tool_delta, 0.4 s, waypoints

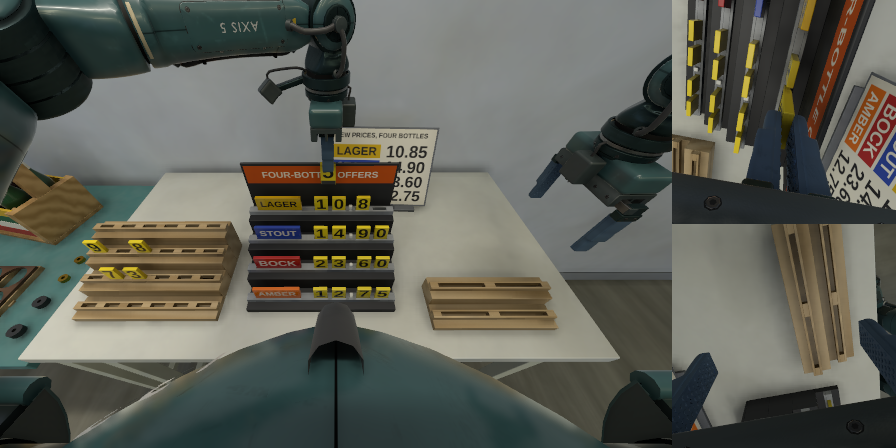R 372 287 278, 1 100 1, 0 1 -100, 110. L -15 259 389, 0 100 0, 0 0 100, 7. Base. Head 0 48. Camera 531, 0 74 67, 100 0 0

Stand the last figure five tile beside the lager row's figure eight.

R500500500 L404506509500500500493
